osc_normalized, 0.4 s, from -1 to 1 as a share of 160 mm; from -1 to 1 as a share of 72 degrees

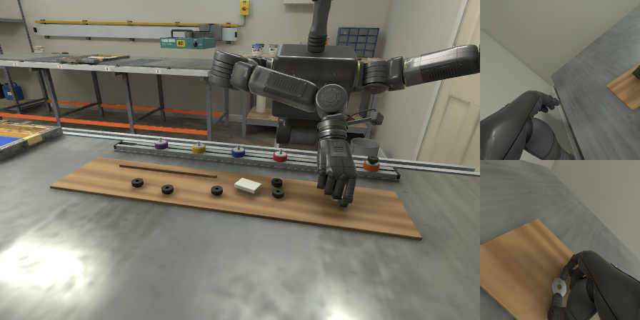R 627 63 -4, 0 0 -100, 99 17 0, 15, tips 18 26 107, 17 66 107, 6 45 63, -10 42 57, -22 42 52. L 504 383 333, 0 0 -100, -100 0 0, 96, tips 15 12 123, 21 -106 124, 4 -106 125, -13 -107 122, -28 -104 102. Base. Camera 1186 -51 337, -89 -17 -42, -20 98 2

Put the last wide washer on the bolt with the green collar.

[-0.002, 0.003, 0.188, 0.000, 0.000, 0.000, 1.00, 0.000, 0.000, 0.000, 0.000, 0.000, 0.000, 0.000, 0.000, 0.000, 0.003, 0.006, -0.007, 0.000, 0.000, 0.000, 0.002, 0.000, -0.001, 0.000, 0.000, 0.000, -1.00, 0.000, 0.000, 0.000, 0.000, 0.000, 0.000, 0.000, 0.000, 0.000, 0.000, 0.000, 0.000, 0.000, 0.000, 0.000, 0.000, 0.000, 0.000]
